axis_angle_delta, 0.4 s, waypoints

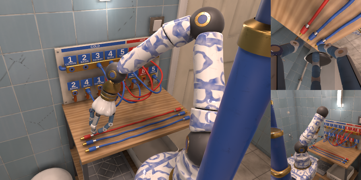R 425 174 85, 4 33 -94, -99 -10 -8, 28, tips 0 -40 147, 12 7 147, -11 6 147. Base. Camera -172 389 675, 70 -46 -54, -52 -85 4

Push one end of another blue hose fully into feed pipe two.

position: -0.4 1.5 -1.8; rotation: 0.10 -0.22 0.97 2.1; thumb: 0.0 0.0 -0.1; index: 0.0 0.0 0.0; middle: 0.0 0.0 0.0
base: 0.0 0.0 0.0
